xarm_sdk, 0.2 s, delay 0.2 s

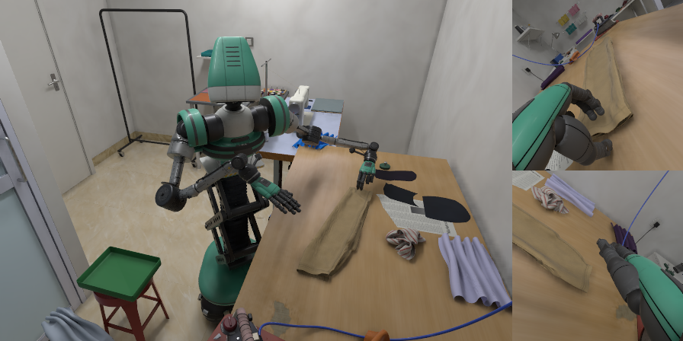R 466 -32 1005, 12 9 -99, 81 56 15, 30, tips 56 104 74, 27 144 97, 4 154 102, -18 145 98, -40 123 85. L 311 570 829, 22 -29 -93, -58 73 -36, 37, tips 15 -20 124, 23 -73 125, 6 -73 125, -10 -40 66, -21 -39 60. Base. Camera 1289 -510 1731, -77 38 -51, 45 89 -1
right.set_servo_cartesian([466.3, -31.8, 1005.5, 171.2, -0.2, 124.9])
right.set_gripper_position(261)
right.move_thumb(55.5, 104.1, 74.2)
right.move_index(26.9, 143.7, 96.9)
right.move_middle(4.4, 153.6, 101.8)
right.move_ring(-17.7, 144.7, 97.7)
right.move_little(-39.9, 123.1, 85.3)
left.set_servo_cartesian([310.6, 570.0, 829.0, -158.7, -0.5, -141.4])
left.set_gripper_position(331)
left.move_thumb(15.0, -20.3, 124.2)
left.move_index(23.5, -72.6, 125.2)
left.move_middle(6.2, -72.7, 125.3)
left.move_ring(-9.8, -40.5, 66.2)
left.move_little(-21.2, -39.0, 60.0)
base.move(0.0, 0.0, 0.0)

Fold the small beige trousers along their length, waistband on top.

right.set_servo_cartesian([466.4, -31.7, 1005.4, 171.2, -0.2, 124.9])
right.set_gripper_position(260)
right.move_thumb(55.9, 103.6, 74.1)
right.move_index(26.9, 143.6, 97.0)
right.move_middle(4.5, 153.7, 101.7)
right.move_ring(-17.6, 144.8, 97.5)
left.set_servo_cartesian([310.8, 570.1, 826.6, -158.7, -0.5, -141.4])
left.set_gripper_position(338)
left.move_thumb(15.1, -20.1, 124.2)
left.move_index(23.5, -73.4, 125.9)
left.move_middle(6.0, -73.5, 125.6)
left.move_ring(-9.9, -40.7, 66.3)
left.move_little(-20.9, -39.1, 60.1)
base.move(-0.1, -0.1, 0.0)
